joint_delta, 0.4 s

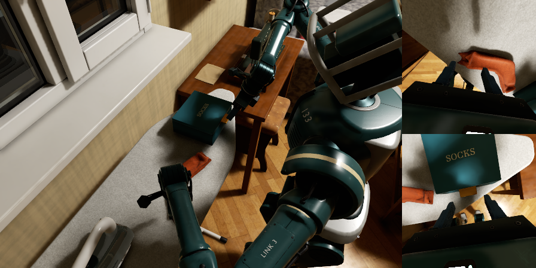R joints 111 40 -112 136 -108 75 -82, 372 -127 1005, 38 0 -93, 0 -100 0, 68. L joints 81 77 -87 124 -94 78 -97, 377 298 962, 9 -12 -99, 58 -80 15, 60. Torso joints 427. Base. Camera 117 649 1762, 30 -60 -74, -89 -45 0

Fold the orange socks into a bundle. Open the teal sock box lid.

R441473437532276528617500 L447479472481443442514500 B500500500
